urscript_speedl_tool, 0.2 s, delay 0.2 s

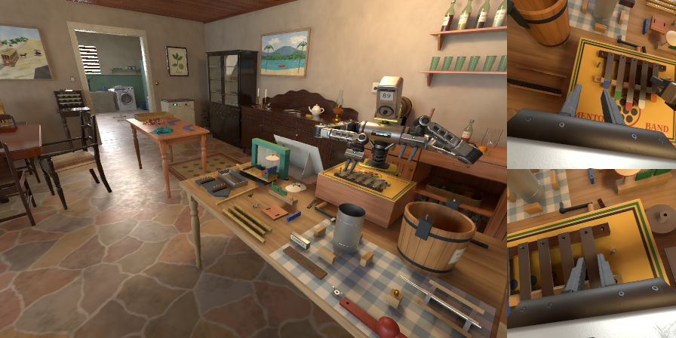R 580 538 1290, -42 84 -36, -65 0 76, 23. L 819 408 1171, -41 84 -35, -65 0 76, 37. Base. Camera 729, 1 39 92, 100 -2 0

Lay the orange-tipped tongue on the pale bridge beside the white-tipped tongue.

speedl(in_tool([0.004, -0.001, -0.005, 0.00, 0.02, 0.00]), a=5) # right
rq_move(169) # right
speedl(in_tool([-0.013, -0.047, 0.028, 0.12, 0.00, -0.18]), a=5) # left
rq_move(181) # left
set_base([0.000, 0.000, 0.00])
